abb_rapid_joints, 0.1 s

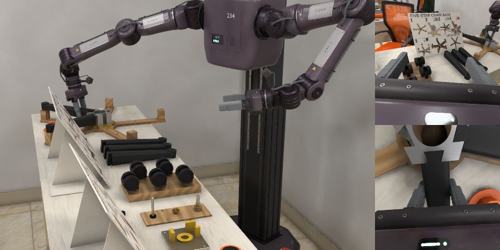R joints 72 50 -127 19 -67 50 128, 409 -626 57, -10 19 -98, 87 50 0, 41. L joints 7 108 -68 129 41 31 -116, 380 241 280, 61 -78 -15, -79 -61 -2, 110. Torso joints 755. Base. Camera 1559 1368 735, -64 -71 -31, -74 67 0
T_ROB_R: MoveAbsJ [71.6,50.4,-127.2,19.0,-66.9,49.8,127.5], vmax, fine, tool0;
T_ROB_R: g_MoveTo 41.1;
T_ROB_L: MoveAbsJ [6.5,108.5,-68.4,128.9,41.4,31.1,-115.9], vmax, fine, tool0;
T_ROB_L: g_MoveTo 110.0;
Set_torso [755.4];
Set_base [0.0,0.0,0.0];

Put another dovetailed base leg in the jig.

T_ROB_R: MoveAbsJ [70.7,50.0,-127.1,18.4,-65.9,50.1,128.2], vmax, fine, tool0;
T_ROB_R: g_MoveTo 29.1;
T_ROB_L: MoveAbsJ [6.5,108.4,-68.4,128.8,41.4,31.2,-116.0], vmax, fine, tool0;
